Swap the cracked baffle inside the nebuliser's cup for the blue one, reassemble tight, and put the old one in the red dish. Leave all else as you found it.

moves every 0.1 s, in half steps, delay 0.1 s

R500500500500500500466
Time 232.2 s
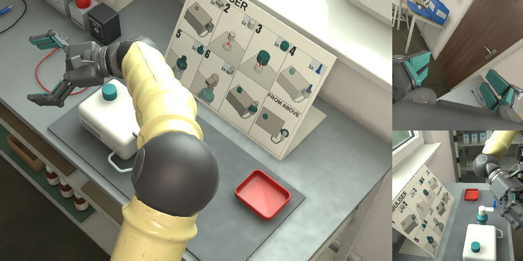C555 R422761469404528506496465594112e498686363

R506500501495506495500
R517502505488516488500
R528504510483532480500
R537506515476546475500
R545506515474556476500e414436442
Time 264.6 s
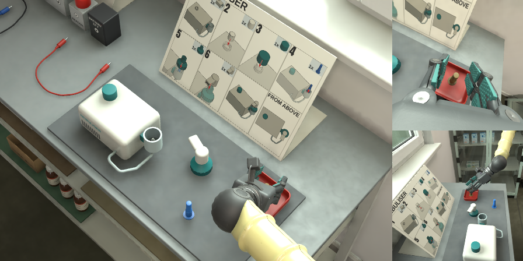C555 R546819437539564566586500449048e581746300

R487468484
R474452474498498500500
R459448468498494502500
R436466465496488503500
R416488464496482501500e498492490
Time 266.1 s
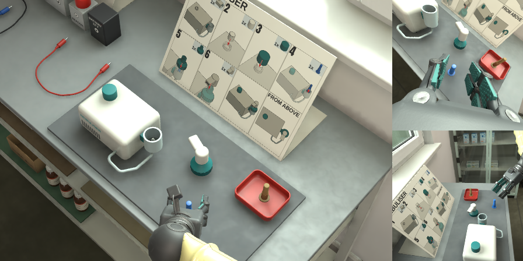C555 R502812418513567573598500482048e579739298

hold
hold
R498508510500500500482
R497516523
R497524535
R498526537
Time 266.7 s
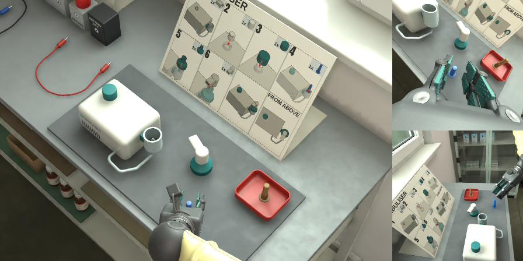C555 R502814420513567573598500482030e579740301

R498522527
R500514514
R501504506
R500500502
R500500500502500500470
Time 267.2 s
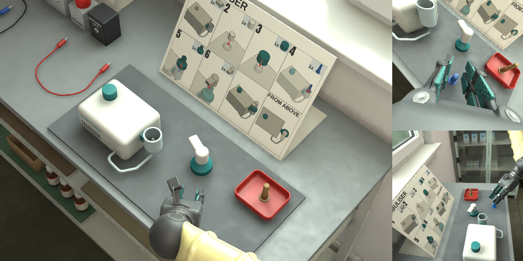C555 R502819426513567573598500482030e578742308

R500500500
hold
hold
hold
hold
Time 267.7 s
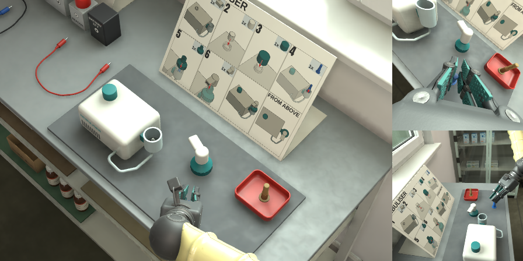C555 R502819427513567573598500482012e579743308

R498488500
R498474500
R497446505
R494422511e486452488
R484414529498498500500e477446508
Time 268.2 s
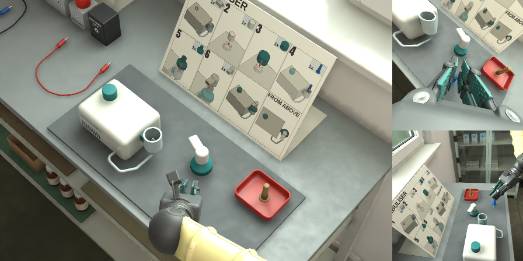C555 R502810427513567574598500482012e578739306

R471422551
R461438575500498500500
R451448588
R450458593502498500500
R451470588502496500500
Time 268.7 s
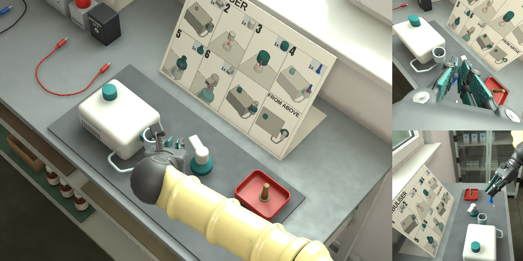C555 R492792445512567573599500484012e569724319

R454488584
R457504577502498500500
R465512562e474512567
R476512542
R491508520
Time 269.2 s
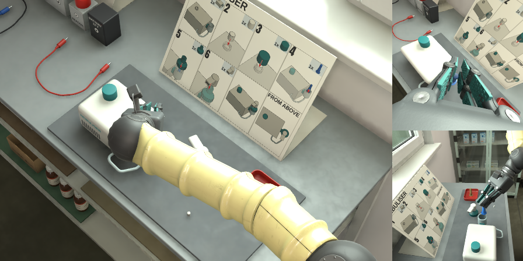C555 R481791465511567573599500486012e558721340

R497502507500498500500
R500500500
hold
hold
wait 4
R502508500
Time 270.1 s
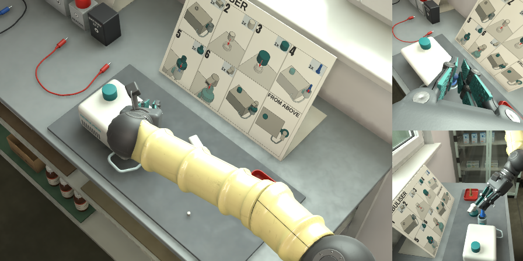C555 R480792466510567573599500487012e557722343

R502516498
R500524500
R500528500
R500528500
R500522500
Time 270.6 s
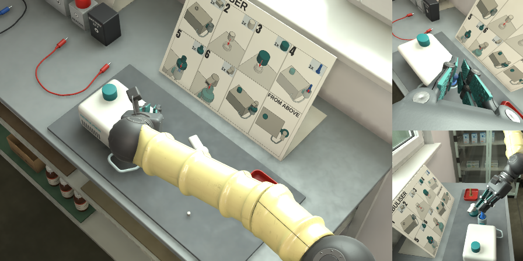C555 R481797466510567573599500486012e558725344

R498518498
R498518498
R500518500
R500518500
R498514500
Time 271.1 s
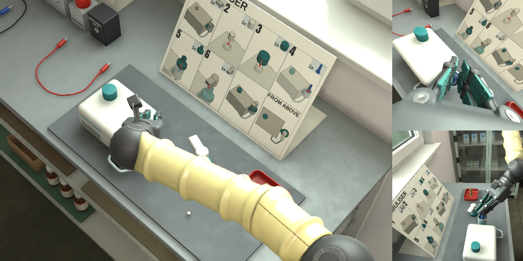C555 R481802466510567574599500486012e558728346

R498508500
hold
R500502498
hold
hold
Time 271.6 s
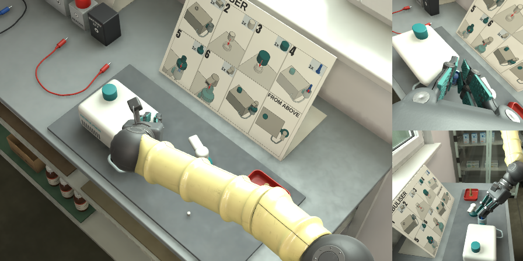C555 R481804466510567574599500487012e559729346

R498500500500500500524
hold
hold
hold
R500496498500500500540
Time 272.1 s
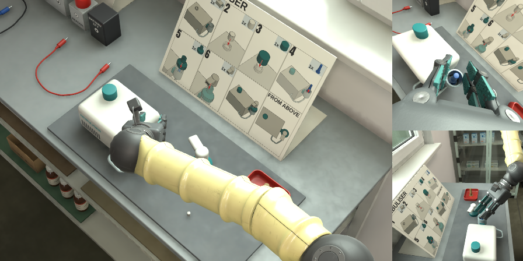C555 R480805466510567574599500487036e559729347

R499482494500500500540
R500466488498500500530
R505454481493496497500
R515456477485490492500
R532474483470480486500e491456469
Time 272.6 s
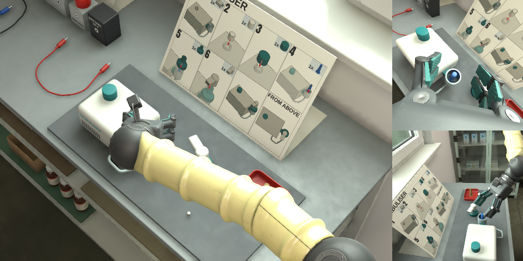C555 R481798463510568572599499488078e558725343

R547494489457470480500e491470481
R553508492453464481500
R552510494453462485500
R554512494451460487500
R556514493450456490500
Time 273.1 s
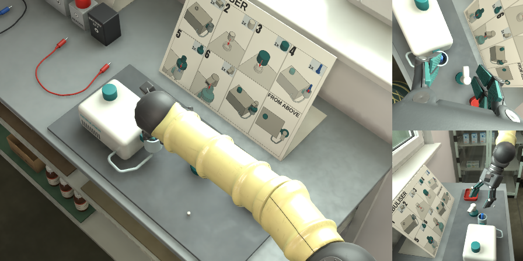C555 R493796460506588546597484518078e557718338

R556518493452454493500
R554522494453456497500
R546536495459462498500
R532554497472472500500
R520560497484484500500
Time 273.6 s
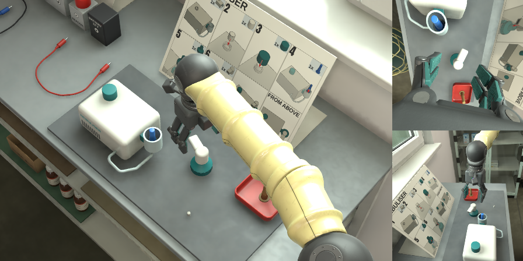C555 R507802458500600507580495560078e557727347

R510554498
R500534500
R498512500
hold
hold
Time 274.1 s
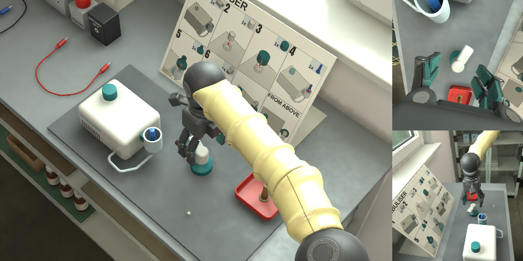C555 R510813458500600500576500565078e558733351

R500504500
R500524500
R500548500
R500570500
R500576500
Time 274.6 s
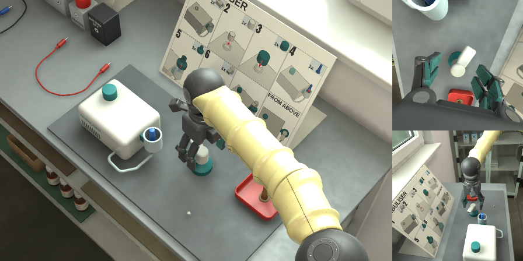C555 R510820458500600500576500565078e558735351

R500558500
R500534500500500500500
R500514500
hold
hold
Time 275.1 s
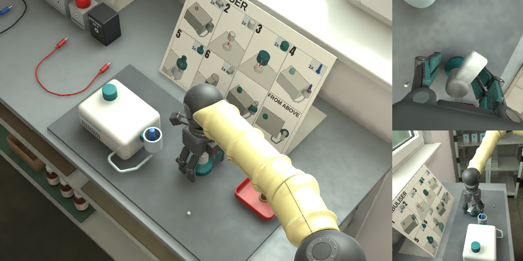C555 R510831458500600500576500565078e559741354

R500500500500500500460
R500500500500500500460
R500500500500500500460
R500498500500500500460
R500498500500500500490
R500498500500500500490
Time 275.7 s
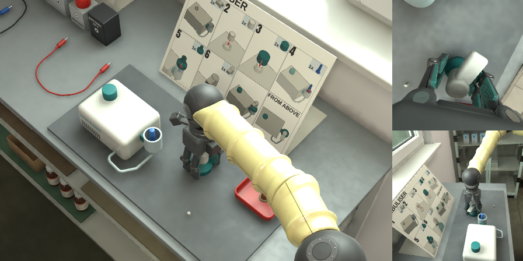C555 R510831458500600500576500565052e559741354

R500500500500500500490
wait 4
R498484500500496500500
R498464500500486500500
R500434498500456500500
R500410500500424500500
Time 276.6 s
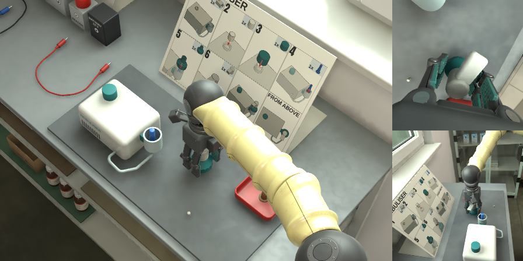C555 R510826458500600500570500572052e559740353

R498400500500406500500
R492406501498400500500
R477424506498398500500
R459440510500398500500
R438462518500398500500e483512535
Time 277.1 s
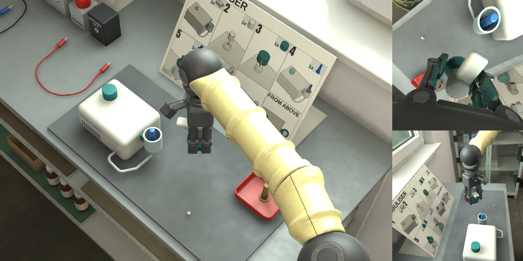C555 R507803459500600500487500599052e559736351

R420480520500398500500
R415502523500410500500
R412512522500424500500
R430516517500446500500
R449514512500464502500
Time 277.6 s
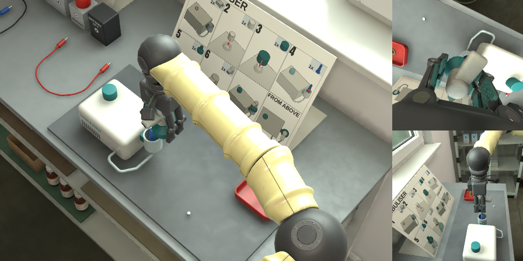C555 R486800464501600500418501558052e552739363

R473508506500482502500
hold
hold
hold
hold
R500502500
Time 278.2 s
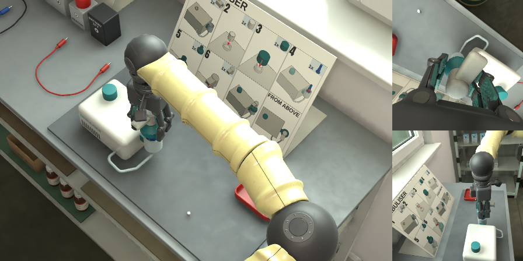C555 R481802465500600500412500548052e549741367

R500506500
R500510500
R500510500
R500510500
R500510500
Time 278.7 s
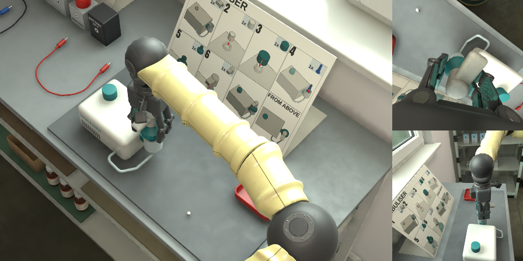C555 R481804466500600500412500548052e549742367

R500512500
R500510498
R498510498
R498508500
R500508502
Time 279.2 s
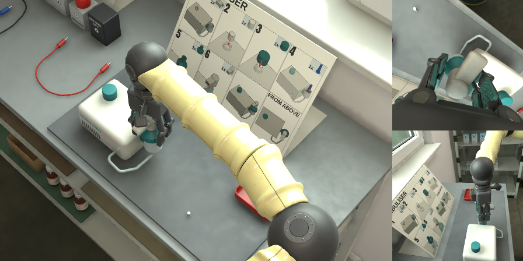C555 R481807465500600500412500548052e549743367

R500506500
R500506500
R500506500
R500508500
hold
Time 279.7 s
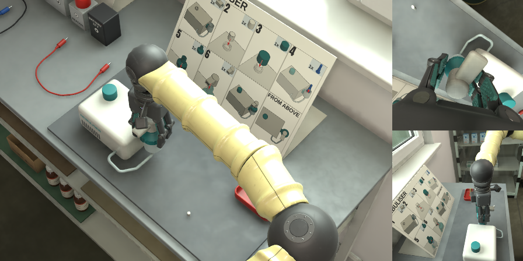C555 R481809465500600500412500548052e550744368

R500500500
hold
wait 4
R500500500500506500500
R500500500500516500500
R500500500500540500500
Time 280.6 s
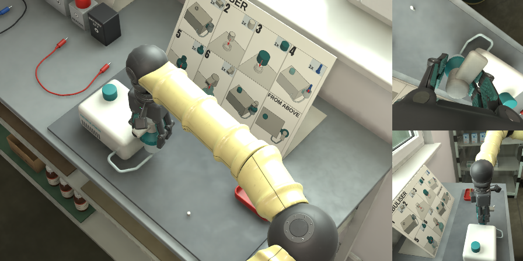C555 R481809466500600500414500551052e550744368

R500500500500568500500
R500500500500590500500
R500500500500600498500
R500500500500604498500
R500500500500606498500
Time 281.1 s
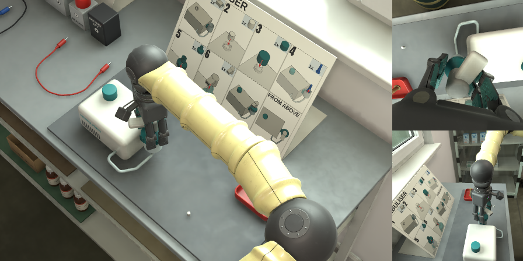C555 R481809466500600500471500596052e548739367

R500500500500606498500
R500500500500606498500
R500500500500608498500
R500500500500608498500
R500500500500606498500
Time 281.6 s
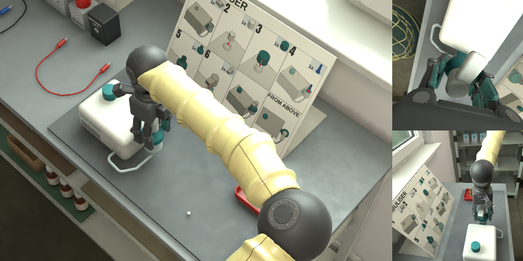C555 R481810465500600500566500575052e544730366

R500500500500606498500
R500500500500606498500
R500500500500606498500
R500498502500608498500
R500498502500610498500
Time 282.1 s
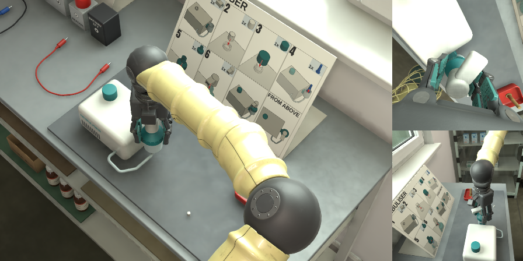C555 R481810465500600500599500485052e538719365

R500498502500610498500
R500498502500612498500
R500498502500612498500
R500498502498612498500
R500498502498612498500
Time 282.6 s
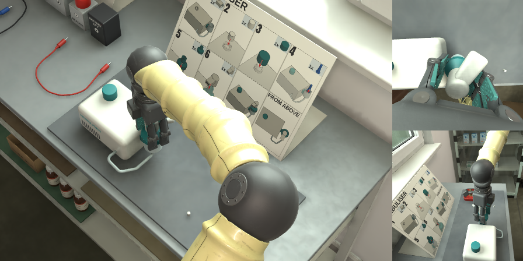C555 R481810465500600500537501407052e528707365

R500498502498612498500
R500498502498612498500
R500498502498610498500
R500498502498602498500
R500496502498578498500
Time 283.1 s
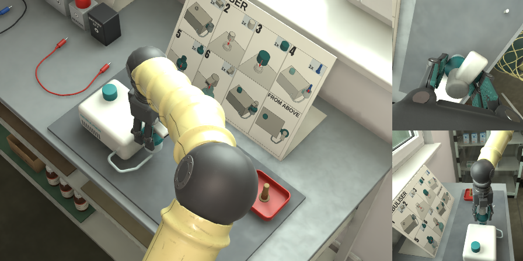C555 R481810465500600500438500422052e512695365

R500496502500550500540
R500496502500522500540
R498498500500504500540
R498502500500500500525
hold
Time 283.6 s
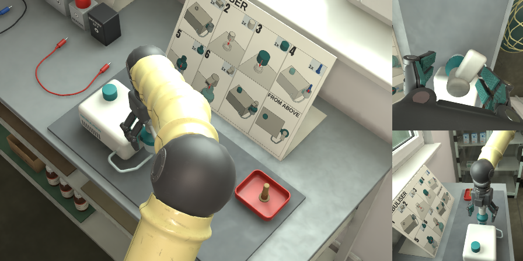C555 R481810466500600500417500445100e504690365

hold
R500500498500490500500
R501498494500470500500e516506496
R502498490498442500500
R504500487498414500500
